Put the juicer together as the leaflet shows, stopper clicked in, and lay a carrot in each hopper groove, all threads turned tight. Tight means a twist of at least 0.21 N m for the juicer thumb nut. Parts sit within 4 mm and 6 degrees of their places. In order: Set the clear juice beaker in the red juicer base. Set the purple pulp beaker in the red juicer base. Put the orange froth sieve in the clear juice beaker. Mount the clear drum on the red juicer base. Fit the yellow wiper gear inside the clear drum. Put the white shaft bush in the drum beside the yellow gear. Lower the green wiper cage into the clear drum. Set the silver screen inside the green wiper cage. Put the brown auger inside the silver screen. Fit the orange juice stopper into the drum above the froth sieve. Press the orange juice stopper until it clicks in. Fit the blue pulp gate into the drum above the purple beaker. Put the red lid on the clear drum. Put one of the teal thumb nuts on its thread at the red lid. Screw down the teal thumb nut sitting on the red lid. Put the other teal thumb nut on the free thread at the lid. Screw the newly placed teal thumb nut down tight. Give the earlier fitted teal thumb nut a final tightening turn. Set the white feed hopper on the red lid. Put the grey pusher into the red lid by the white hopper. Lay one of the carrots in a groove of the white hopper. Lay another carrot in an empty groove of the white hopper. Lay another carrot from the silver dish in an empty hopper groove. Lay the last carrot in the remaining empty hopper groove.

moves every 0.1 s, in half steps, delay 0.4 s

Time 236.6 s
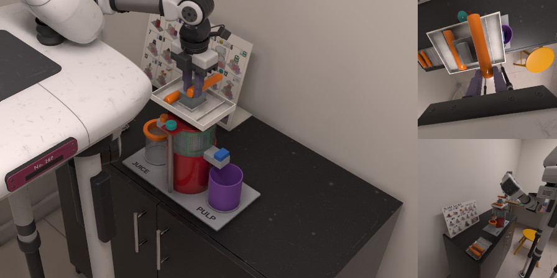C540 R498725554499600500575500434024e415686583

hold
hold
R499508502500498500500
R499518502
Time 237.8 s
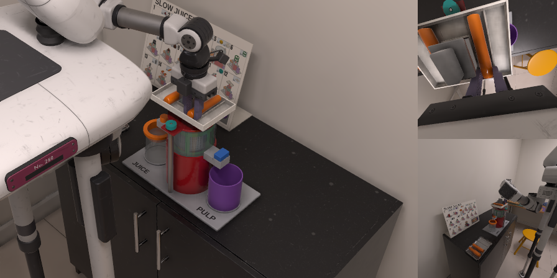C540 R498741554500600500576500435024e414691586

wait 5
R500472500
R500442500
R499422502
R495418506
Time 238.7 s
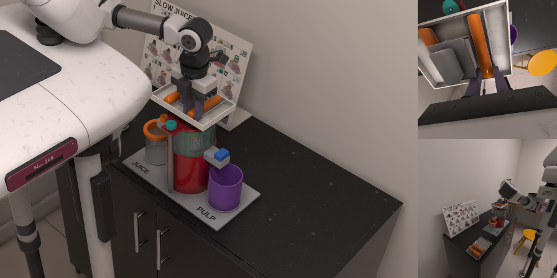C540 R498741554500600500576500435027e414691586

R475430529
R452452553
R436480572
R429504579e425540480
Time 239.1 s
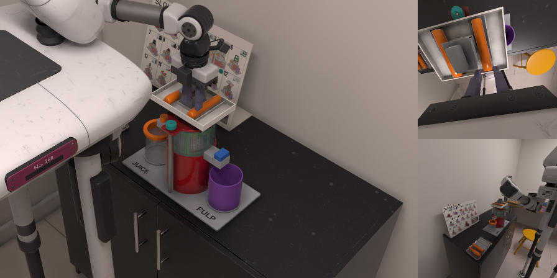C540 R498731554500600500576500435027e414688584

R429526579e416530465
R431542575e417514450
R434554570502502501500e427520453
R439560569e435516452
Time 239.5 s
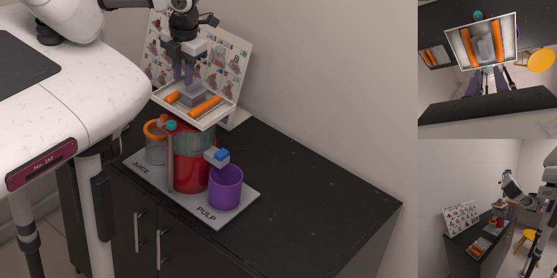C540 R489720563500600500576500435027e406690581

R440566567e446528462
R441570566e453522462
R444574562e459520465
R445576561e465526473
